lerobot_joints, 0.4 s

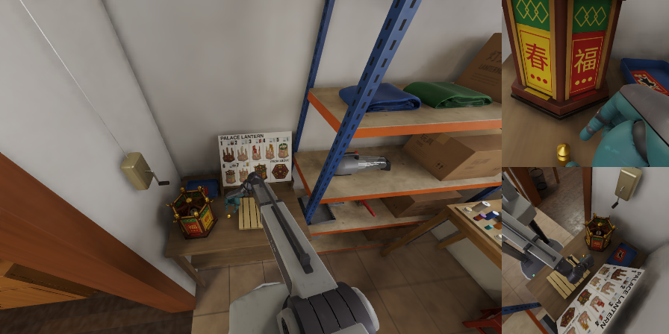R joints -10 72 131 47 -82 -61, 550 242 47, -49 18 -86, 34 94 0, 12, tips 15 26 122, 15 69 123, 6 37 87, -9 31 78, -18 32 70. Torso joints 697. Base. Camera 36 165 880, 71 -5 -70, -7 -100 0
{"j1.pos": -9.6, "j2.pos": 72.2, "j3.pos": 130.7, "j4.pos": 47.5, "j5.pos": -81.7, "j6.pos": -61.5, "grip.pos": 13, "thumb_x.pos": 15.3, "thumb_y.pos": 25.6, "thumb_z.pos": 122.2, "index_x.pos": 15.4, "index_y.pos": 69.1, "index_z.pos": 122.6, "middle_x.pos": 6.2, "middle_y.pos": 36.6, "middle_z.pos": 86.6, "ring_x.pos": -9.1, "ring_y.pos": 31.3, "ring_z.pos": 78.3, "little_x.pos": -18.3, "little_y.pos": 32.1, "little_z.pos": 70.0, "t1.pos": 696.6, "forward.pos": 0.0, "left.pos": 0.0, "turn_left.pos": 0.0}

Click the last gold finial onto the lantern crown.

{"j1.pos": -10.3, "j2.pos": 70.5, "j3.pos": 127.5, "j4.pos": 47.9, "j5.pos": -80.0, "j6.pos": -62.3, "grip.pos": 3, "thumb_x.pos": 15.3, "thumb_y.pos": 35.0, "thumb_z.pos": 122.2, "index_x.pos": 15.3, "index_y.pos": 64.8, "index_z.pos": 122.8, "middle_x.pos": 6.2, "middle_y.pos": 37.2, "middle_z.pos": 86.9, "ring_x.pos": -9.0, "ring_y.pos": 30.9, "ring_z.pos": 76.8, "little_x.pos": -17.9, "little_y.pos": 32.6, "little_z.pos": 69.9, "t1.pos": 696.6, "forward.pos": 0.0, "left.pos": -0.1, "turn_left.pos": 0.0}
